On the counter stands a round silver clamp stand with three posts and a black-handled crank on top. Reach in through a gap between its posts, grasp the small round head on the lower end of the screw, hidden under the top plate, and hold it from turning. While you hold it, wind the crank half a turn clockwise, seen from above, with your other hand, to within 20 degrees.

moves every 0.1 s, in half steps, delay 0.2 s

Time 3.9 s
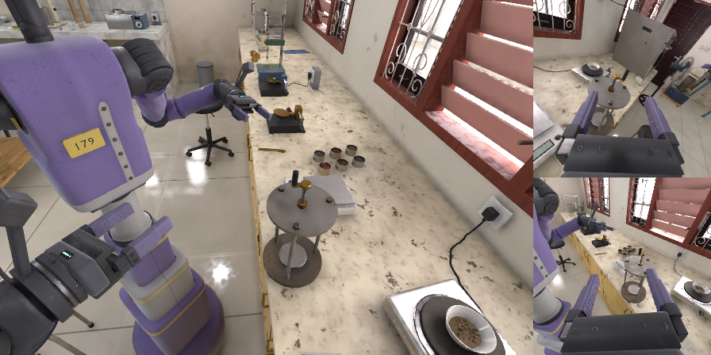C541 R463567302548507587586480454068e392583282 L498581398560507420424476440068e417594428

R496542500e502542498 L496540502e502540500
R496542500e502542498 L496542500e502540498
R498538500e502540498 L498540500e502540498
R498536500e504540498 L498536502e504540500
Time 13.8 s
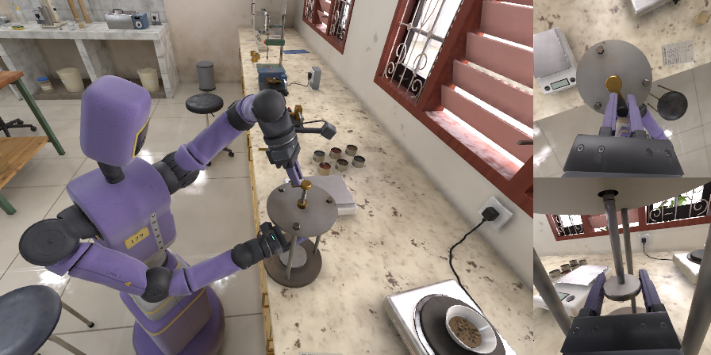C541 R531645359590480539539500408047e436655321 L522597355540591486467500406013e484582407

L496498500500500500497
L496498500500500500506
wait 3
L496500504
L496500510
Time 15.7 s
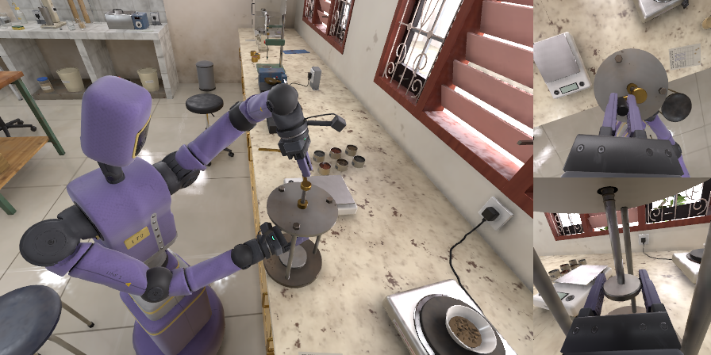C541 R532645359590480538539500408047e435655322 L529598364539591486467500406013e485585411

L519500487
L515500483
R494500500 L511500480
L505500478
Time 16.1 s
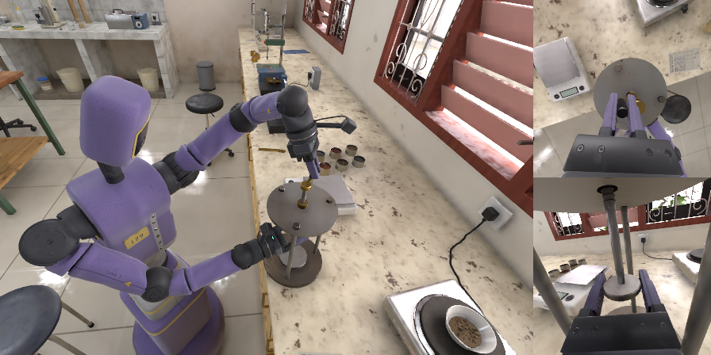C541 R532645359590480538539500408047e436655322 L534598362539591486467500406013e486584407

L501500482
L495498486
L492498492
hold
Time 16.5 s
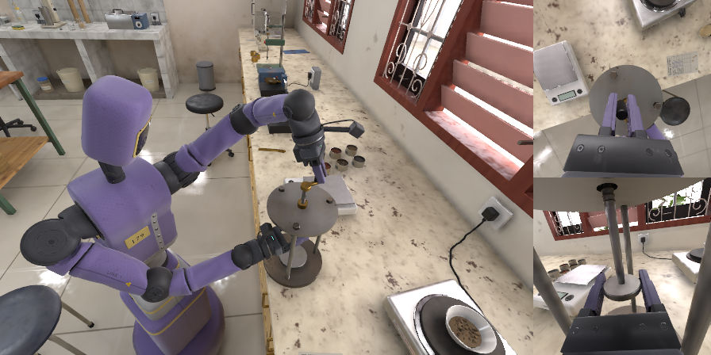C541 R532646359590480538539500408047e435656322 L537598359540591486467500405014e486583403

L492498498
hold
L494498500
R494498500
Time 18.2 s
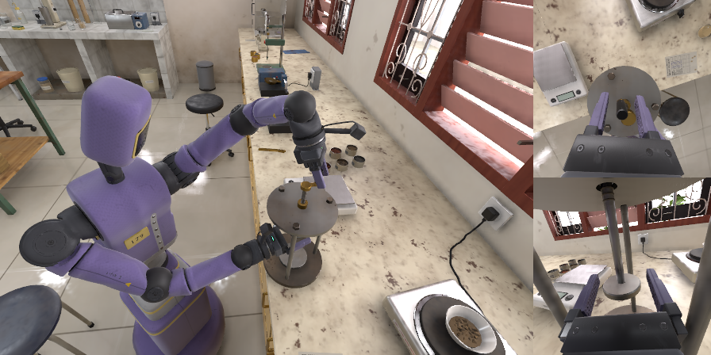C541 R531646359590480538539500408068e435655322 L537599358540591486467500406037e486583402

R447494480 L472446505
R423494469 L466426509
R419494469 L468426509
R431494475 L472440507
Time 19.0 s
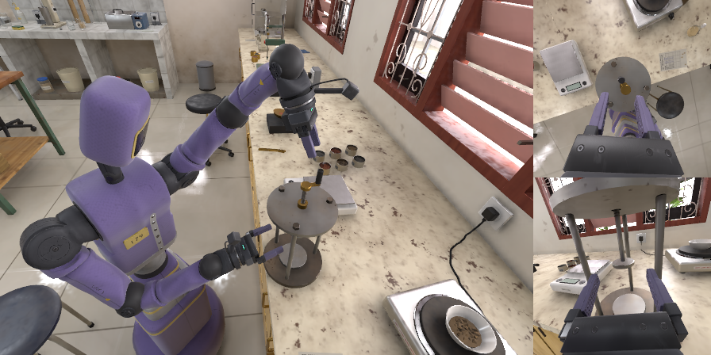C541 R511645350591481538538500408068e416671319 L529577361540591486467500406037e480574394

R476496493
hold
R496498500
hold
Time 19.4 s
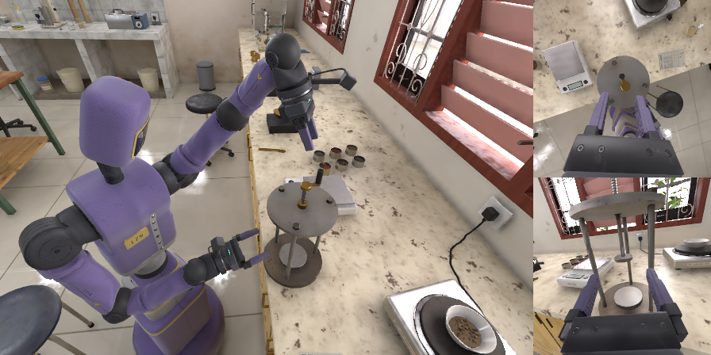C541 R503645347591481538538500408068e409674317 L527575361540590486467500406037e480574392

hold
hold
hold
hold
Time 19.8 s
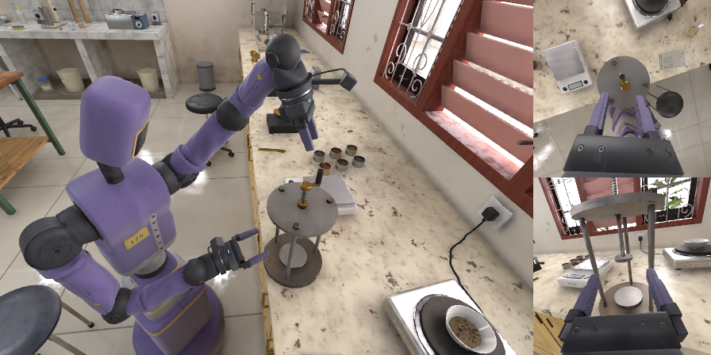C541 R503645347591480538538500408068e408674316 L527575361540590486467500406037e480574392

hold
hold
hold
hold
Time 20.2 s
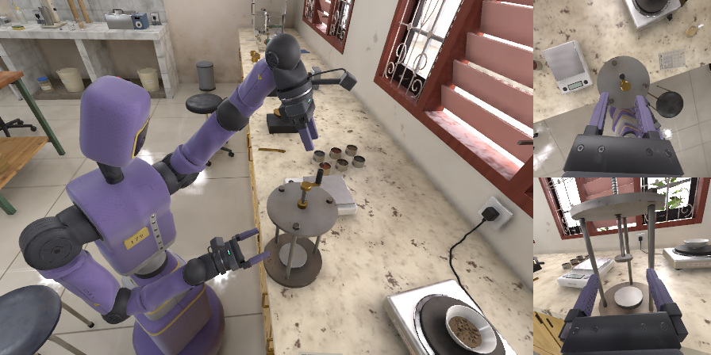C541 R503645347591480538538500408068e408674316 L527575361540590486467500406037e480574392

done
